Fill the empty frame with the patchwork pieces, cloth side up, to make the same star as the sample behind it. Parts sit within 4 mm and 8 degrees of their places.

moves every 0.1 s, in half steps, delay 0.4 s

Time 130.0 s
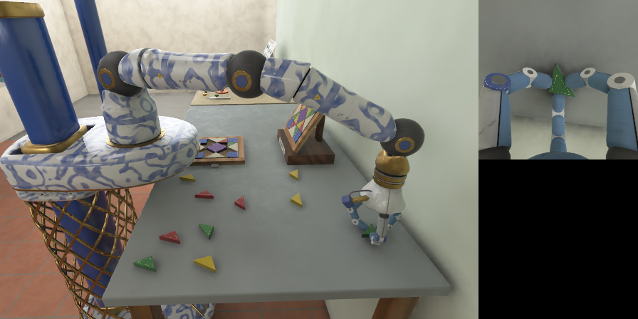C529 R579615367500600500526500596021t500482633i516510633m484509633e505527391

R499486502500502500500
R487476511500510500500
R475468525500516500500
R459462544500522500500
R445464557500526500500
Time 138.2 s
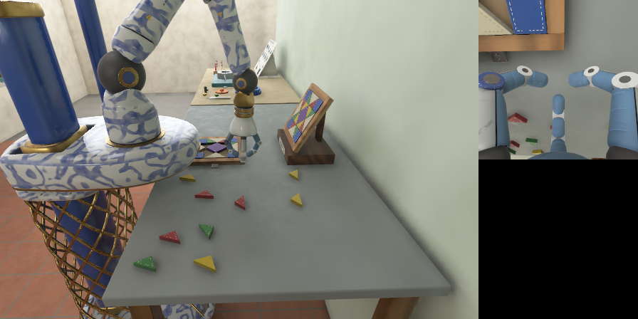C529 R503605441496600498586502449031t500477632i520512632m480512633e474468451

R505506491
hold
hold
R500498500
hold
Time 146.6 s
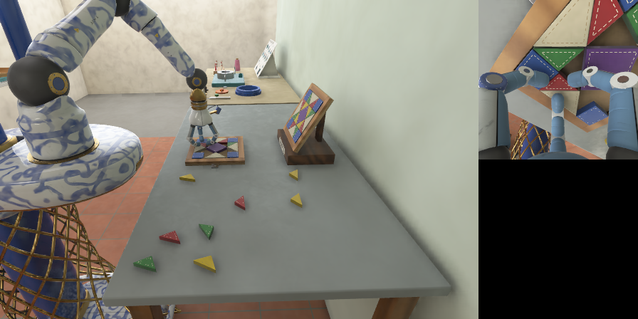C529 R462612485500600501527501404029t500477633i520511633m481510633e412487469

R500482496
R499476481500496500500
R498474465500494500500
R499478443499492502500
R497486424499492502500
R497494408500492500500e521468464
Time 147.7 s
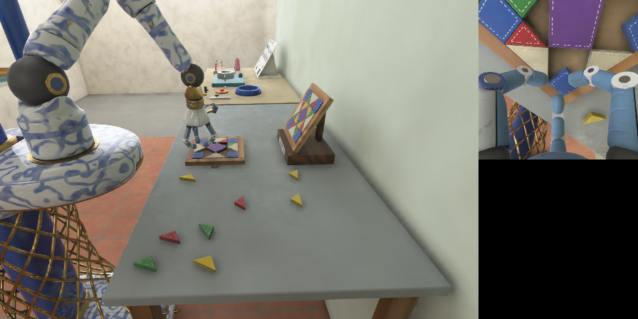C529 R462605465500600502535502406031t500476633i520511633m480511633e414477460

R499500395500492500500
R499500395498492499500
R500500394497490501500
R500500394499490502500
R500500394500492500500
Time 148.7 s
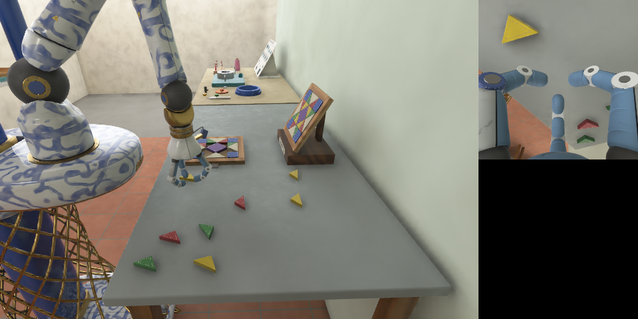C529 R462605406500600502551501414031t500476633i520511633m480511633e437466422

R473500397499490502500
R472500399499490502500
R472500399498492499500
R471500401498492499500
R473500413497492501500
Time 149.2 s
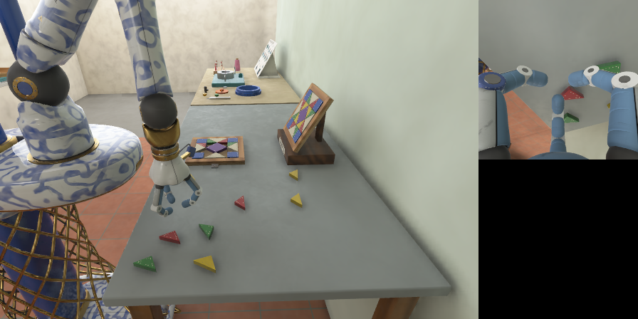C529 R459605377500600501558500419031t500476633i520511633m480511633e441466401

R480500431499492502500
R487504452500494500500
R492508473498496499500
R497506489
hold
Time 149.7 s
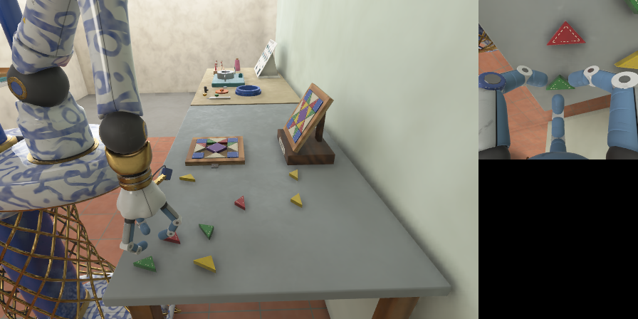C529 R451605351500600500565500424031t500476633i520511633m480511633e439467382

hold
R500516500500498500500
R502532501
R502538501
R500532500
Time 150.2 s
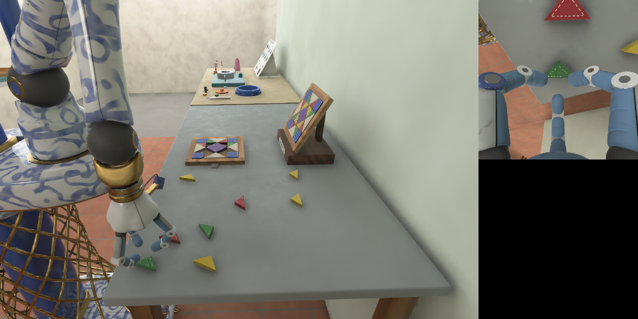C529 R450606346500600500567500426031t500476633i520511633m480511633e439469377

R500524500500500500500
R500516500
hold
R500502500
hold
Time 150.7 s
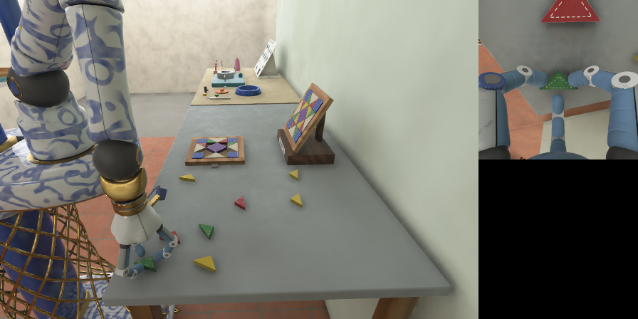C529 R450614346500600500567500426031t500476633i520511633m480511633e441474370

hold
Rt500504500i497499500m503499500
Rt500507500i495498500m505497500
Ri495498500
Rt500504499i495497499m505497499
Rt500500499i498499499m502499499
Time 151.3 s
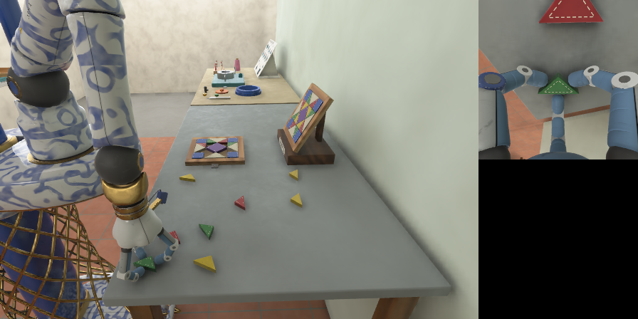C529 R450616346500600500567500426031t500476633i520511633m480511633e442475368

Rt500501498i497498497m504498497
R500498500
R500494500
R501488503
R504476518500504500500i497499499
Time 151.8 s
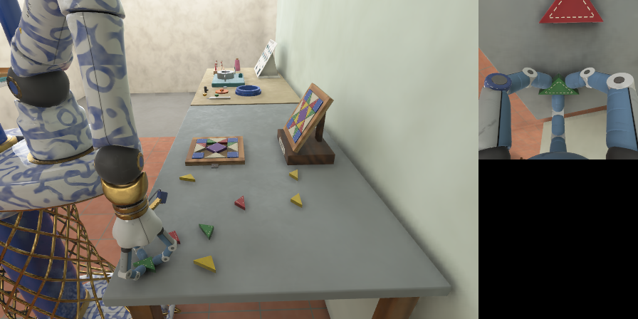C529 R450616346500600500567500426021t500482633i516509633m484509634e442475369

R511466535500506500500e505476559
R518464559500508500500e504472577
R524466578500510500500
R528474592500512500500
R532484603500512500500
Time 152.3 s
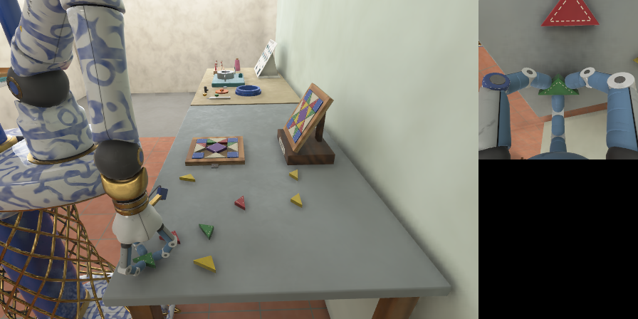C529 R450613348500600500567500425021t500482632i516509632m484509633e441473372

R532494605500510500500
R532498607502510501500
R532500607502510501500
R532500605500510500500
R532500605501510498500
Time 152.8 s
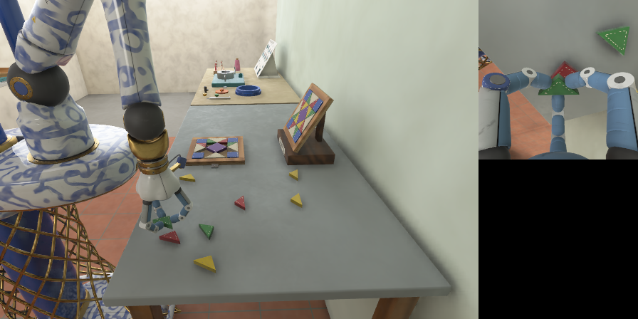C529 R457605370500600500559500419021t500482632i517509632m484509633e441466395

R532500607503510499500
R532500607502512501500
R532498607500512500500
R532498607501510498500
R532500605501510498500e474524575
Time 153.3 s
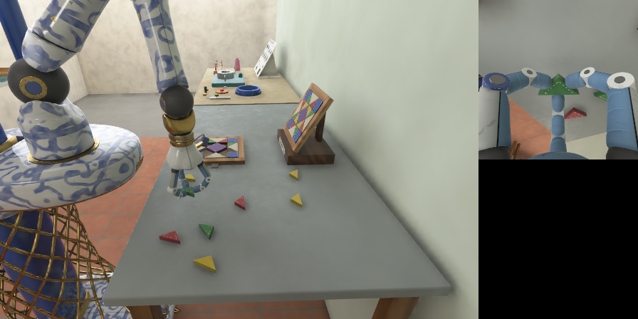C529 R465605399500600499551500414021t500482632i517509632m484509633e440467419

R532500605503510499500e473530572
R532500607503510499500e474532566
R531500604501512498500e476534558
R532502603500512500500
R527508589500510500500
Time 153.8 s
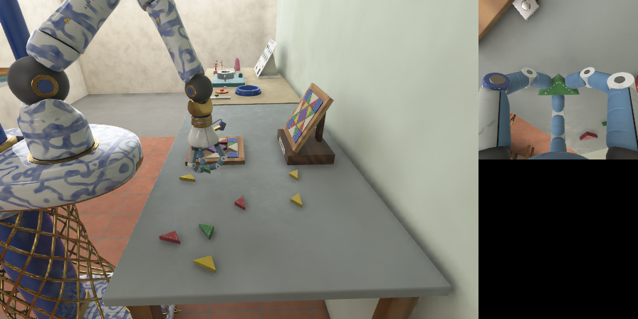C529 R474605429500600499542500409021t500482632i517509632m484509633e433473442

R522512573501510498500
R515512549503508499500
R508512527503504499500
R503508511
Rm502498498
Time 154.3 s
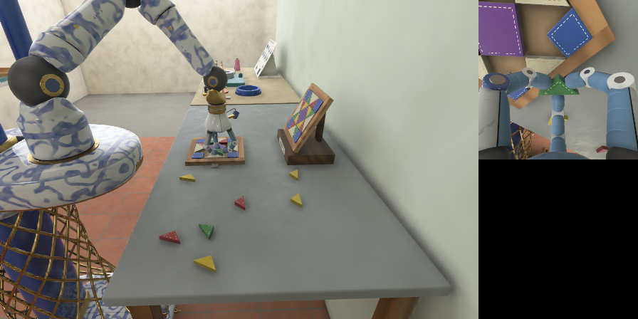C529 R482606457499600499532499405021t500482632i517509632m484509633e427483458

R500498500
hold
hold
hold
R500508500
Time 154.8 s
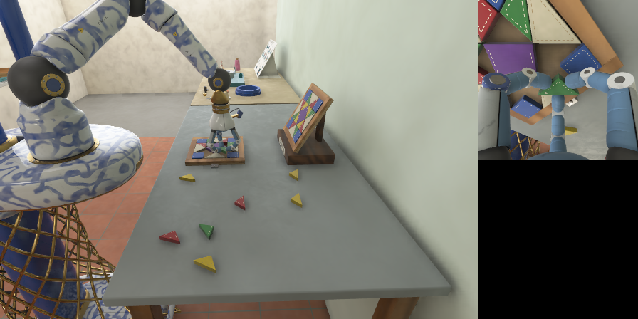C529 R484608465500600500528500404021t500482632i517509632m484509632e427488462

R502514501499498497500
R502512501
R500510500500498500500
R501506498
R501504498
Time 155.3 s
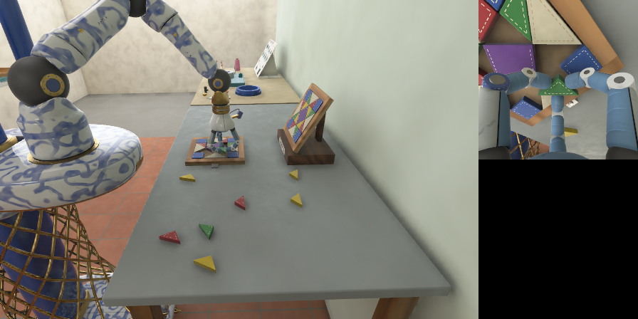C529 R484609465500600500528500404021t500482632i516509632m484508632e427488462

hold
hold
hold
Rt500501500i498499499m502499500
Rt500499500i499500500m501500500
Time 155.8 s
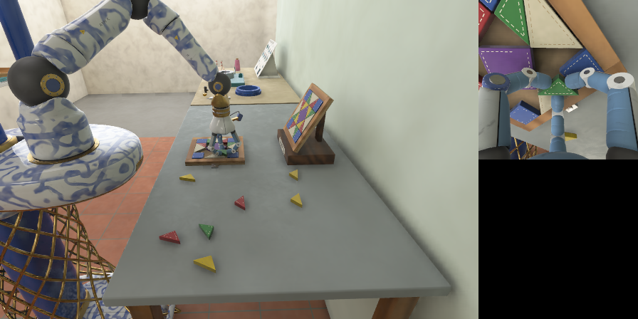C529 R484611465501600500530500404021t500482632i516509632m484508632e428489462

Ri501501500m499500500
Rt500498500i502501500m499501500
Rt500498500i502501500m498501500
Rt500497500i503502500m497502500
hold
Rt500498500
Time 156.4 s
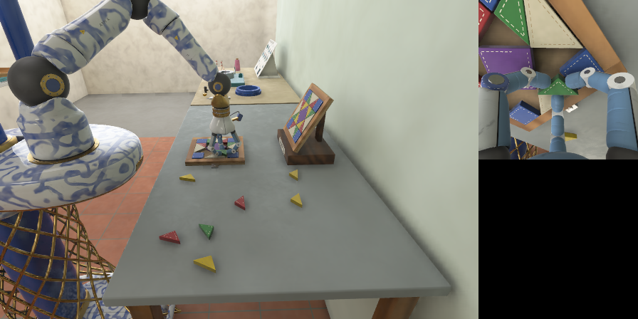C529 R484611465501600500530500404023t500480633i517510633m483509633e428489462

hold
Rm500501500
R500496500
R500486500
R501478489500498500500
R505474473500496500500
R511476454500494500500
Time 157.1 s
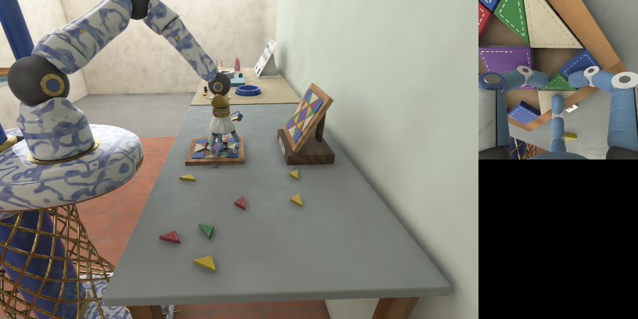C529 R484611465501600500530500404031t500477633i520512633m480511633e428489462

R512482434499492502500
R517490416499490502500
R520496402500490500500e536488458
R522498399500490500500
R520500398500490500500
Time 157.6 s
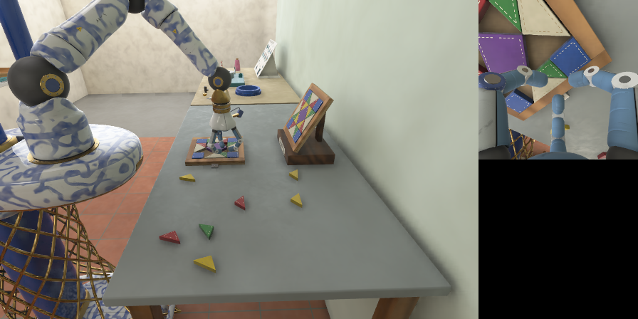C529 R486606459501600500532500405031t500477633i520512633m480512633e429485458

R521500396500492500500
R523500397499492502500
R523500397497490501500
R522500399498490499500
R518498406500490500500
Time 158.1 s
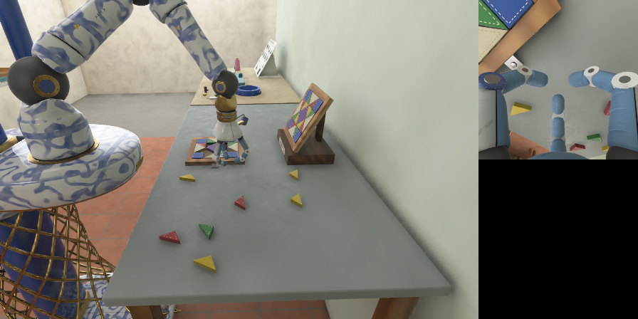C529 R491605434500600500541500409031t500477633i520512633m480512633e439481446

R516498418500492500500
R514502439498492499500
R506506463e515510485
R503506481500498500500e509510496
R501504494500498500500e505506498
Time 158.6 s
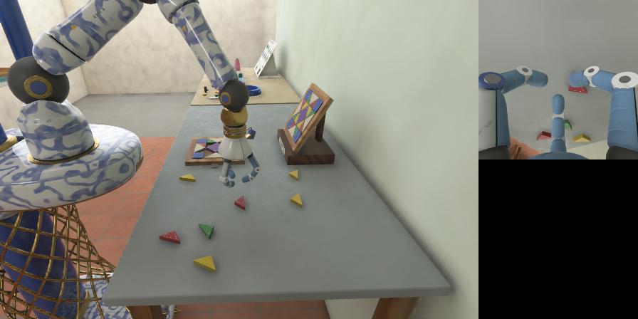C529 R497605406500600500549500413031t500477633i520512633m480512633e449481429

hold
hold
hold
R499516502500498500500
R499532502500496500500
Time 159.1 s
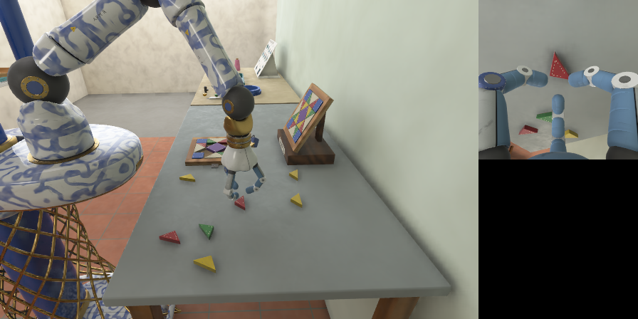C529 R499606396500600500553500415031t500477633i520512633m480512633e453483424

R499536502500496500500
R498532499
R500524500
R500518500
hold
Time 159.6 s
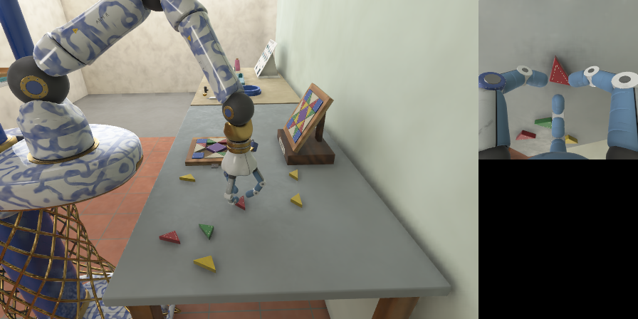C529 R499611396500600500555500416031t500477633i520512633m480512633e455485424

hold
hold
Rt500505500i495497500m505497500
hold
Rt500505500m505497500
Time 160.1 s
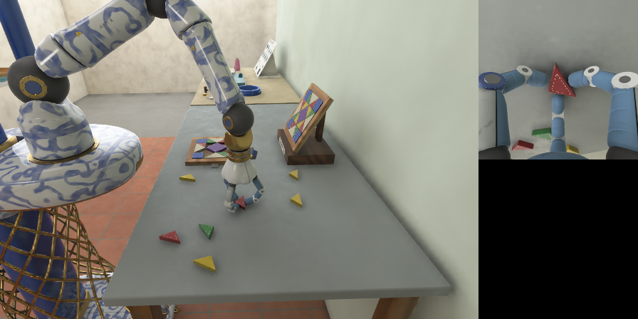C529 R499616396500600500555500417031t500477633i520512633m480512633e457489423

Rt500504500i495497500m505497500
Rt500500499i498499498m502499498
Rt500500498i497498497m503498497
R500498500
R500492500i497499498m503499498
R500482509500494500500
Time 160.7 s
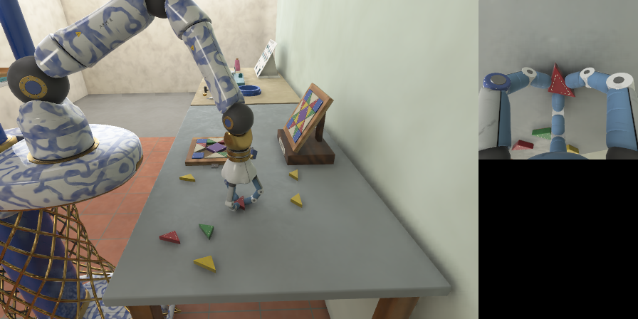C529 R499616396500600500555500417021t500482633i516509634m484509634e457489423

R497470523500488500500
R494466542500484500500t500501500
R492464562500480500500i498499499
R493470578500478500500
R491478590499476502500
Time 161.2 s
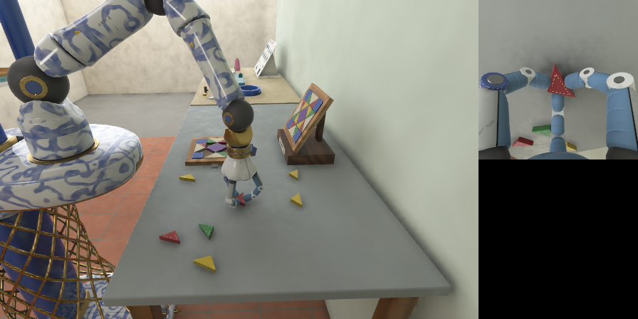C529 R499613398500600500558500419021t500480632i516509632m484508632e456487423

R489488594499476502500m502499499
R489496594500476500500
R490500596502476501500
R490500596502476501500e474508545
R490500596500476500500
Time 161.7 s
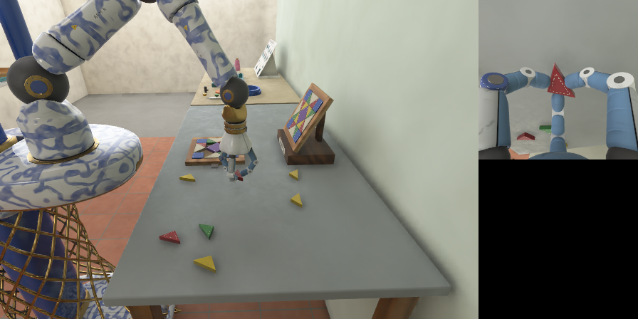C529 R497605418500600500573500432021t500480632i516509632m484508632e447480432

R488500595500476500500
R491500595503478499500
R491502595503478499500
R490504587500476500500
R490510574500476500500
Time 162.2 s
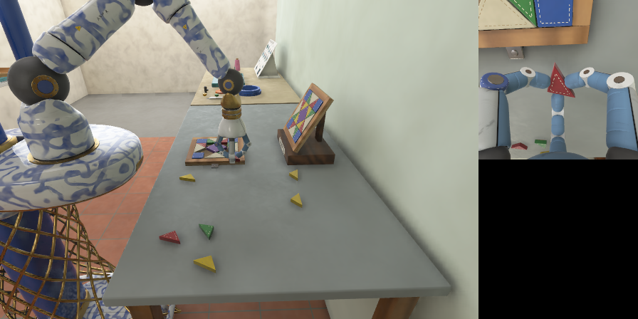C529 R493605444500600499587500451021t500480632i516509632m484508632e440482445

R493514555500480500500
R496514534502486501500
R498508517503492499500
hold
R500500500
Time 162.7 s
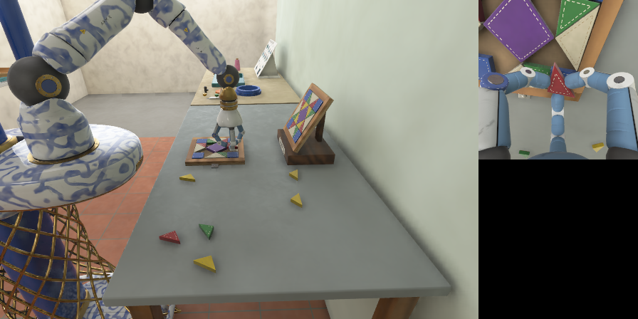C529 R490607467500600500596500471021t500480632i516509632m484508632e435486454

R500500500500500500500
hold
R500502500499500502500
R501508498500500504500
R503512499
R503512499502500501500
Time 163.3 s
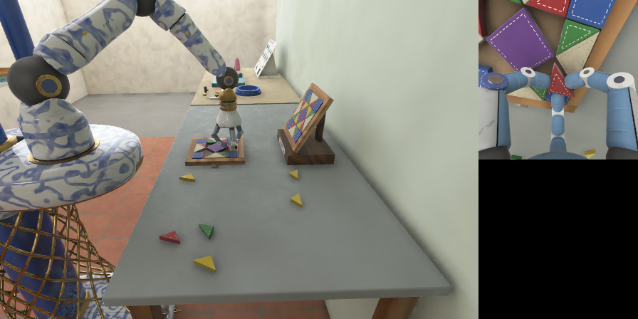C529 R490608471500600500597500476021t500480632i516509632m484508632e435488456

R500510500
R500506500
hold
R500500500
hold
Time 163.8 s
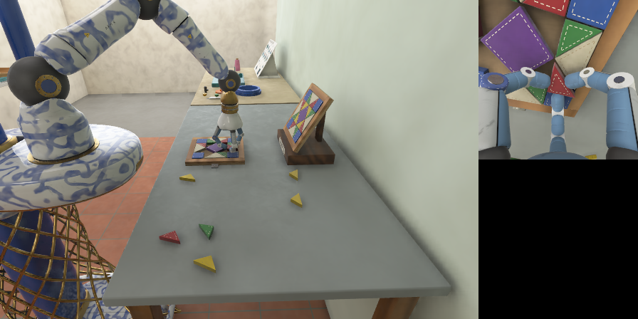C529 R490611471498600501597502476021t500480632i516509632m484508632e437490456

hold
Ri499499500m501500500
Rt500499500i499500500m501500500
Ri501501500m499500500
Rt500498500i502501500m498501500
Rt500498500m498501500
Rt500497500i503502500m496502500
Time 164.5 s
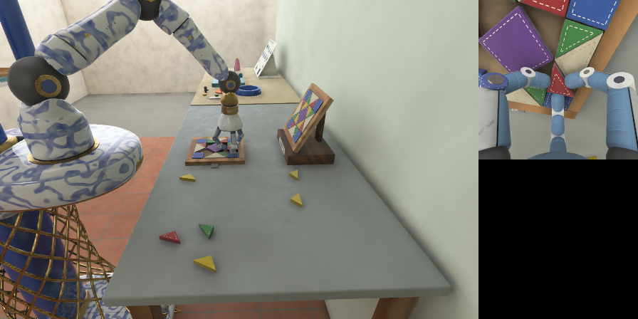C529 R490611471498600501597502476022t500480632i516509633m484508633e437490456

Rt500498500m497502500
Rm498502500
Ri501501500
hold
R500496500
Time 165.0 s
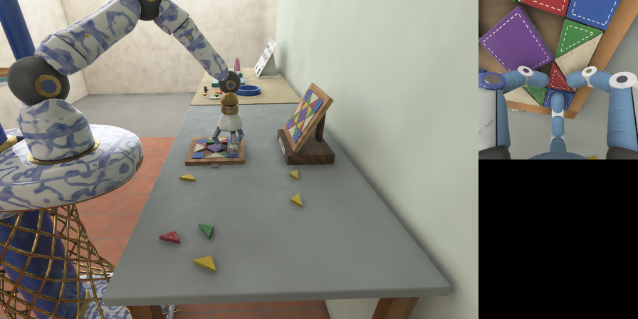C529 R490611471498600501597502476028t500477632i519510633m481510633e437490456

R500488500500498500500
R498478490500494500500
R497472476500490500500
R495474454500486500500e495470479
R492484434500482500500
R491492418500480500500
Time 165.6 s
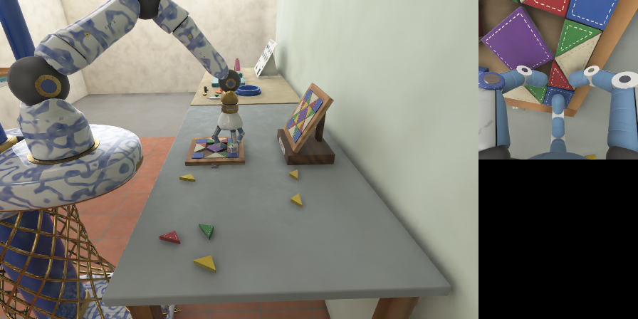C529 R490610471498600501597502477031t500476632i521511633m480511633e437489455

R491496407500478500500
R490498400500478500500
R488498399498480499500
R488500399498480499500
R487500400500480500500
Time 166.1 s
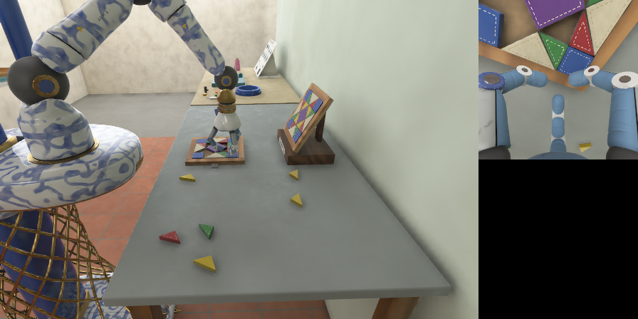C529 R489605454499600501600502493031t500476632i521511633m480511633e437481448

R488500399499480502500
R488500399497478501500
R488500399498478499500
R490498400500480500500
R489498401500480500500
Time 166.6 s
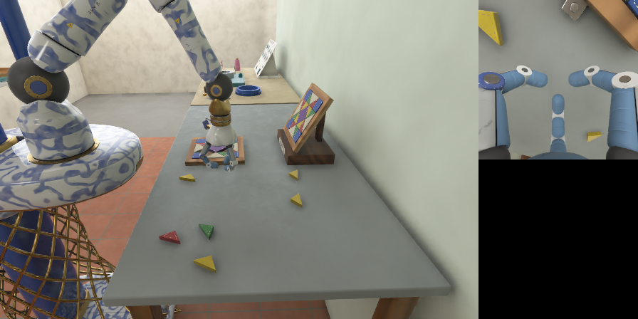C529 R486605426499600501599501513031t500476632i521511633m480511633e442474430

R487500400498480499500e507496440
R487500400498480499500
R487500400498478499500
R490500409500478500500
R492498421500480500500
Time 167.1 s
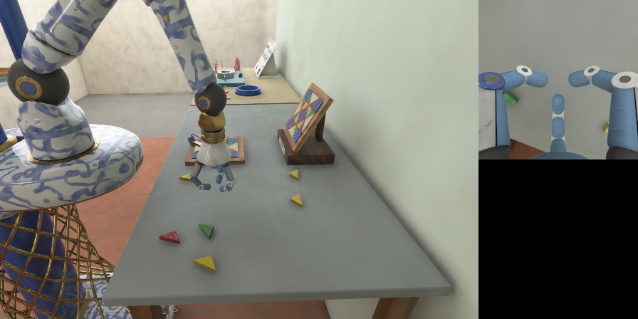C529 R483605398500600501594500533031t500476632i521511633m480511633e446471410

R493502440497482501500
R495508463497488501500
R498508483500494500500
hold
hold
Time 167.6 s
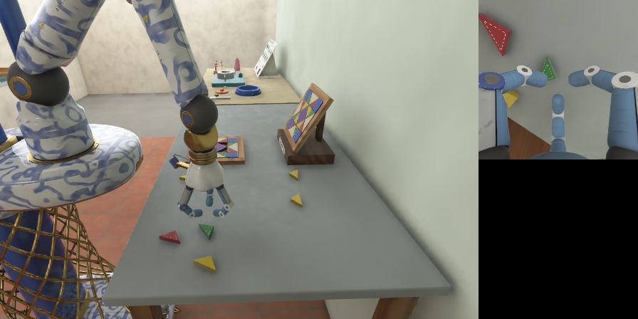C529 R480605374500600501586500551031t500476632i521511633m480511633e446470392

R500498500498500499500
hold
R500500500
R501510503
R501524503
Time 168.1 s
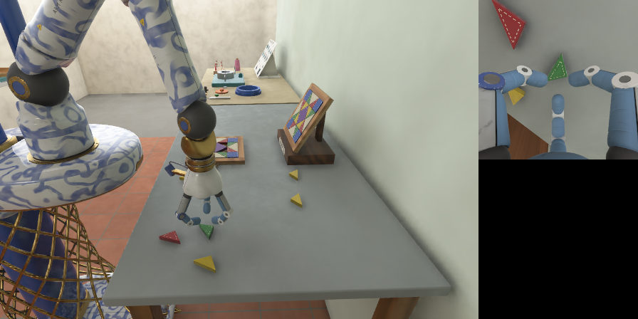C529 R480606370500600500583500555031t500476632i521511633m480511633e446472388

R502534501
R500534500
R500528500
R500520500
R498512499
